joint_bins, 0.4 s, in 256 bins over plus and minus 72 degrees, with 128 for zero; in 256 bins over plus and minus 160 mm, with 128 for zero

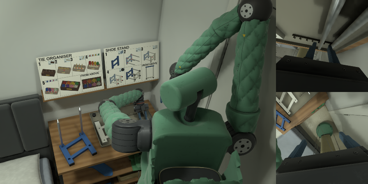R joints 166 -2 -146 139 -14 29 -134, 444 -15 581, 0 0 -100, 0 -100 0, 110. L joints 59 16 -85 46 101 -93 48, 809 87 52, -61 -22 -76, 34 -94 0, 38. Torso joints 934. Base. Camera -689 285 1579, 77 -7 -64, -3 -100 7

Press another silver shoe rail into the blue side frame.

128 128 128 128 128 128 128 255 128 128 128 129 128 128 128 88 128 128 128 128
